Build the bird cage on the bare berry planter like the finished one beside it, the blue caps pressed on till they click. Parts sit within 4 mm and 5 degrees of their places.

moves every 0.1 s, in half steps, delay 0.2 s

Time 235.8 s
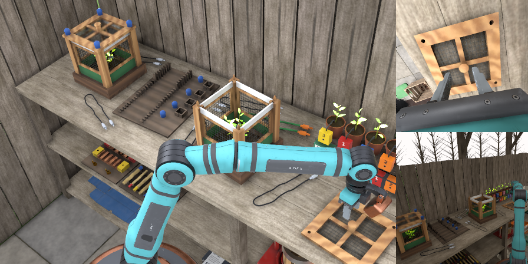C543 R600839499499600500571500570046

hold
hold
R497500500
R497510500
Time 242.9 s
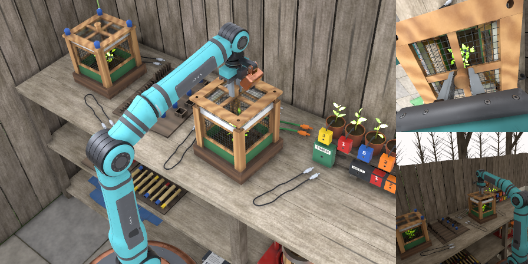C543 R512787602500600500571500570029

hold
R497498500
R497500500
R496502501
R497506500
R497510500
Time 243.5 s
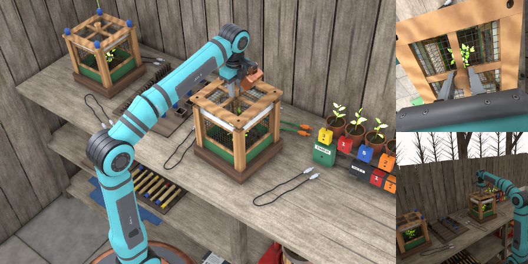C543 R512787602500600500571500570029

R499512499
R499512499
R499512499500502500500
R499512499
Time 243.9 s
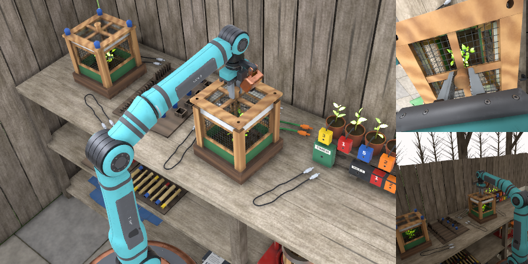C543 R512790602500600500571500570029

R499512499
R499512499
R497512500
R497512500
